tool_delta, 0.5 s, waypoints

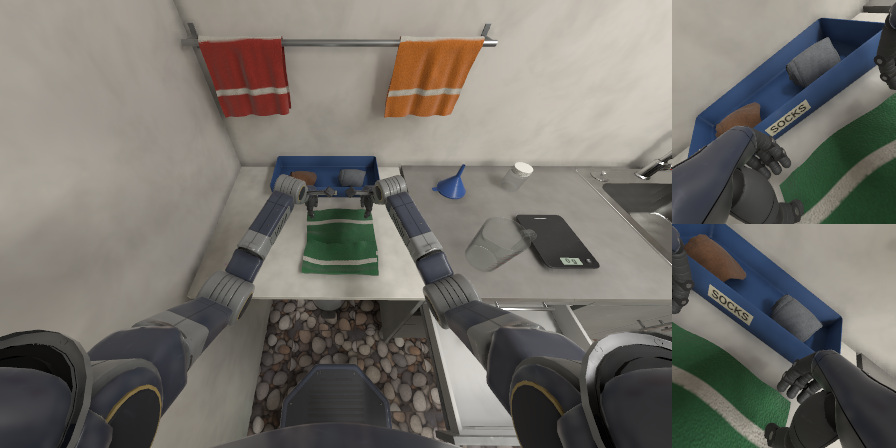R 109 623 552, -8 100 -1, -6 1 100, 38, tips 15 20 124, 21 73 125, 4 74 125, -12 74 122, -27 76 109. L -85 623 554, 7 100 -1, -7 -1 -100, 38, tips 15 -20 125, 21 -73 125, 4 -73 125, -13 -74 121, -27 -76 109. Base. Head 0 52. Camera 942, 0 79 61, 100 0 0

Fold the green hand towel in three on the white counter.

R498512507499500500499t500500500i500500500r500500500l500500500 L498489507504500499501t500500500i500499500m500499500l500500500 B500500500
